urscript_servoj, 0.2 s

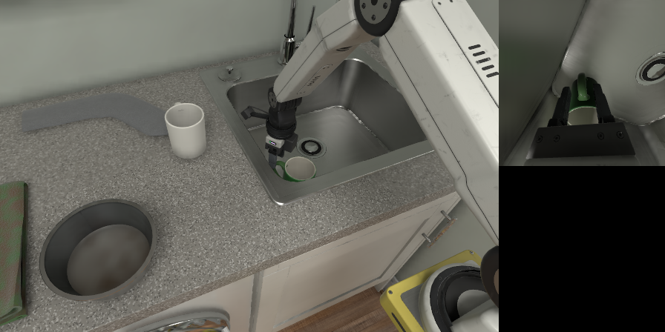R joints -2 58 90 0 32 -34, 597 13 835, 0 0 -100, 59 -81 0, 35. Camera 112 317 1446, 60 -28 -75, -40 -92 3
servoj([-0.0271, 1.0191, 1.5734, 0.0003, 0.5531, -0.6018])
rq_move(125)

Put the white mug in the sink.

servoj([-0.0270, 0.8876, 1.6266, 0.0005, 0.6304, -0.5615])
rq_move(92)
